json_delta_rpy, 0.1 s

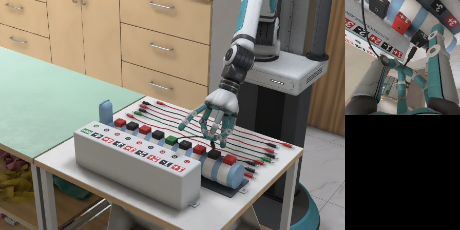R 719 188 161, 60 -1 -80, 28 94 20, 0, tips 0 -7 135, 94 -31 144, 5 5 136, -6 5 135, -89 -29 145. Base. Camera 1972 957 1006, -72 -52 -46, -59 81 1

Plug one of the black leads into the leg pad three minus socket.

{"arm": {"position": {"x": 1.0, "y": 0.1, "z": -0.8}}}
